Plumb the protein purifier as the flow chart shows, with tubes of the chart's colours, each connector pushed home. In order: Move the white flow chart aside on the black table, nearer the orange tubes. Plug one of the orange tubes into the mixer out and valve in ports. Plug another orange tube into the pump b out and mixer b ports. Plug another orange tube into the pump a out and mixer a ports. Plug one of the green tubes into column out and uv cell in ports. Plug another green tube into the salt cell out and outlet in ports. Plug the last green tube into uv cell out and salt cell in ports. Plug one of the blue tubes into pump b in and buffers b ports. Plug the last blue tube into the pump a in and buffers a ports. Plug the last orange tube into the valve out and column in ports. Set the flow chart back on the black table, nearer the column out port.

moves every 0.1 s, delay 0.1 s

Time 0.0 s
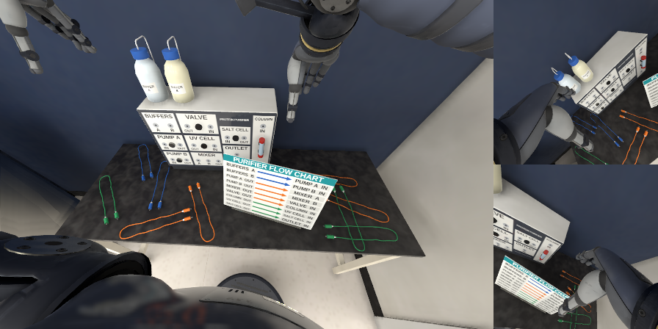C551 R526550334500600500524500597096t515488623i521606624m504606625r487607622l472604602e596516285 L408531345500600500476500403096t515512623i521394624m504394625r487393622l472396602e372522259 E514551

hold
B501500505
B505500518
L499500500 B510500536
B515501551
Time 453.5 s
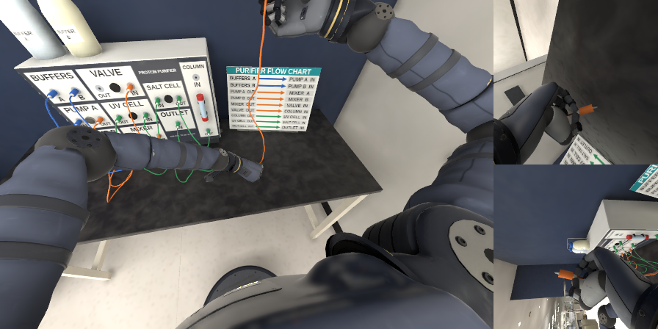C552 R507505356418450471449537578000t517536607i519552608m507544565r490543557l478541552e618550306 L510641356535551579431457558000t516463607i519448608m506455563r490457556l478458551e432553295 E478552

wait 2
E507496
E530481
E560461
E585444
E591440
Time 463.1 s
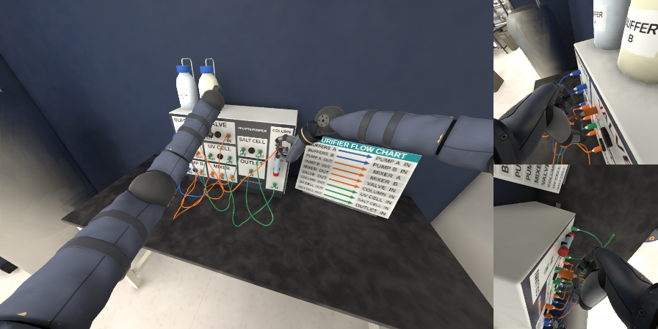C535 R527576387428530563525595483000t517536606i519552608m507544564r490543557l478541552e597529295 L452575411509590542598500480021t516478607i517428607m506456574r490459563l478461559e446567318 E504534

R500501511497503494500t501505498i501495497m500501499 L490491487504512492500t500500499r500500502
R500502508t501504498 L484497482506516490500r500500502
Rm500499501r500500501l500500501 L478500476507520488500r500500502
R498499499 L474501465507526486500r500501501
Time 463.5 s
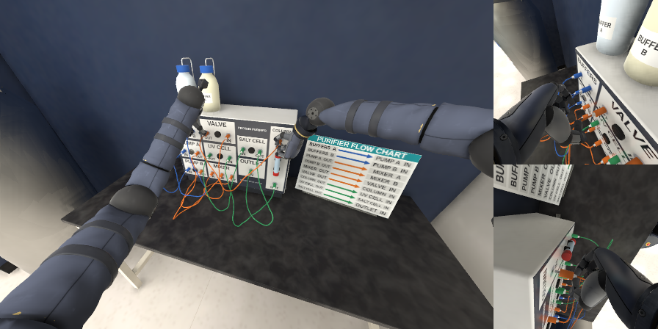C535 R527577390432536564529593479000t517536606i519552608m507545564r490543557l479541551e593528297 L447572403531584545590489458021t516478606i517428607m506457574r490459565l478461560e430581314 E504534

L474500454507530486500
R499499499 L479499444506533488500
L487498439503534491500e463527469
L498494438499530495500e460509473
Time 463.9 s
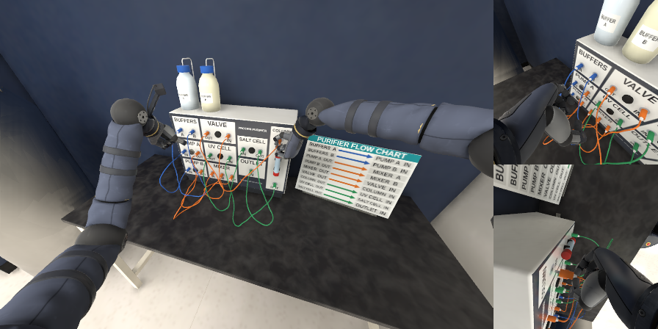C535 R527577390432535564529593480000t517536606i519552608m507544564r490543558l478541552e593528297 L440572381562572530559481422021t516478606i517428607m506457574r490460566l478461560e412597301 E504534

L506490438495525499500e455491477
L512486438490519502500e454474482
L514482439486514503500e459462487
L515479443484509504500e466454492
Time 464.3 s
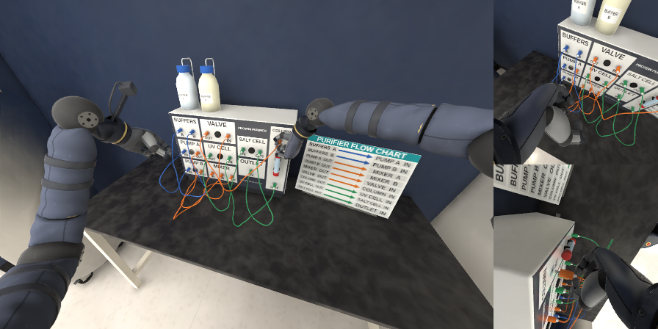C535 R527577390432535564529593480000t517536606i519552608m507544564r490543558l478541552e593528297 L444566353566575502536472411021t516478606i517428607m506457574r490460566l478461560e393589292 E504534

L514480450483506503500e475453495
L511483462483503502500e484459498
L508486475486501501500e490468499
L504491486489500500500e496479501
